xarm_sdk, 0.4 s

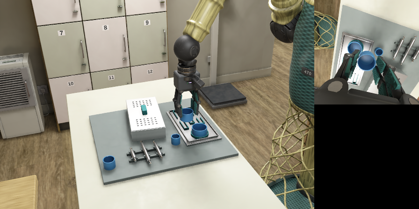R 688 -126 138, 1 0 -100, 96 -27 1, 48. Base. Camera 1325 762 763, -44 -76 -48, -85 52 -4
arm.set_servo_cartesian([688.3, -126.0, 138.5, 179.7, -0.1, 74.3])
arm.set_gripper_position(361)
base.move(0.0, 0.0, 0.0)

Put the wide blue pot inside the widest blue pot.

arm.set_servo_cartesian([643.0, -109.8, 110.9, 180.2, -0.1, 74.3])
arm.set_gripper_position(345)
